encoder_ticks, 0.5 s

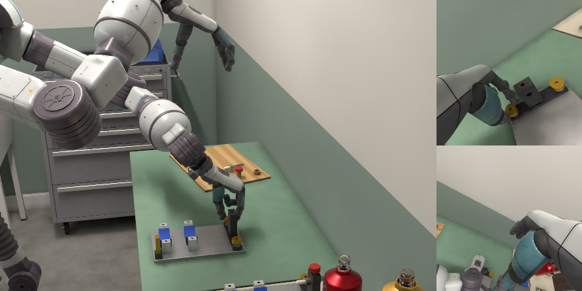R joints 88 37 -50 110 54 -105 54, 700 -123 523, 0 0 -100, 100 0 0, 119, tips 21 -14 152, 30 130 154, 6 130 155. L joints 72 12 -84 76 25 -74 81, 771 -108 49, 0 1 -100, -99 -15 0, 0, tips 6 -44 154, 38 -72 155, 9 -55 88. Torso joints 546. Camera 699 -1644 892, 3 93 -37, 100 -3 -2
3053,2468,1474,3295,2665,859,2663,119,21,-14,152,30,130,154,6,130,155,2871,2182,1091,2913,2328,1201,2969,0,6,-44,154,38,-72,155,9,-55,88,546

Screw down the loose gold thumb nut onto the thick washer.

3054,2468,1475,3296,2665,858,2663,119,21,-14,152,30,130,154,6,130,155,2871,2182,1090,2913,2328,1202,2968,11,11,-34,153,33,-81,155,9,-55,87,545
